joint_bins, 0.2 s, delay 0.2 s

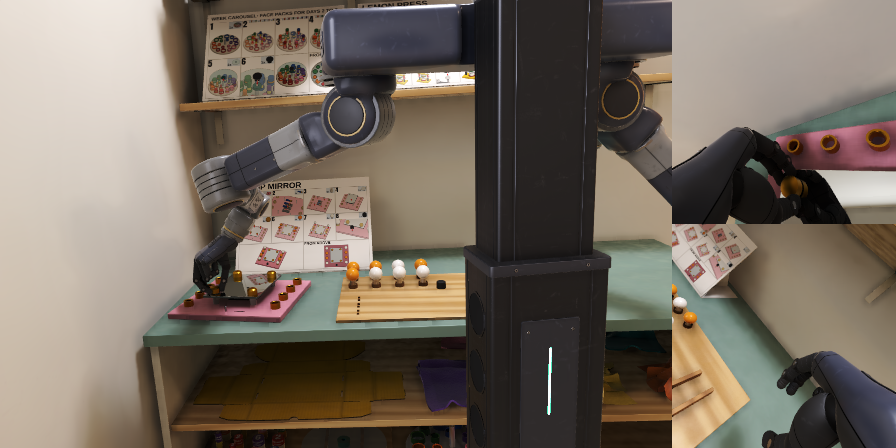R joints 89 45 -64 123 60 -85 -4, 417 -311 253, 14 4 -99, 96 26 14, 50, tips 15 14 124, 24 79 126, 6 79 125, -10 41 66, -22 39 60. L joints 62 67 -97 60 38 -86 113, 470 549 59, 0 1 -100, 25 -97 -1, 16, tips 15 -28 124, 24 -59 125, 6 -58 125, -10 -42 56, -22 -41 51. Torso joints 619. Base. Camera -800 316 460, 98 -6 -20, -8 -100 -6

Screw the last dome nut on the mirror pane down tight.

128 127 127 128 127 129 127 133 128 128 128 128 128 128 128 128 128 128 128 128 128 128 128 156 136 110 146 134 191 60 2 128 130 129 128 127 128 128 127 129 128 128 128 128 127 127 129 128 128 128
